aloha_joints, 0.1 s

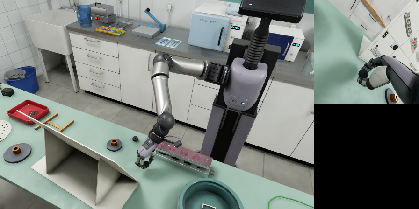R joints 120 51 42 96 67 54 -97, 577 -272 39, 0 0 -100, 89 -46 0, 20, tips 13 24 104, 20 55 105, 6 56 105, -8 34 52. Torso joints 729. Base. Camera 1069 -37 765, -73 -31 -61, -42 91 5
[2.098, 0.891, 0.735, 1.682, 1.161, 0.938, -1.698, 0.24, 0.013, 0.024, 0.104, 0.020, 0.055, 0.105, 0.006, 0.056, 0.105, -0.008, 0.034, 0.052, 0.729, 0.000, 0.000, 0.000]

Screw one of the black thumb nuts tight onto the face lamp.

[2.217, 0.913, 0.761, 1.720, 1.265, 1.008, -1.821, 0.06, 0.013, 0.031, 0.102, 0.020, 0.051, 0.104, 0.005, 0.051, 0.103, -0.008, 0.034, 0.050, 0.729, 0.000, 0.000, 0.000]
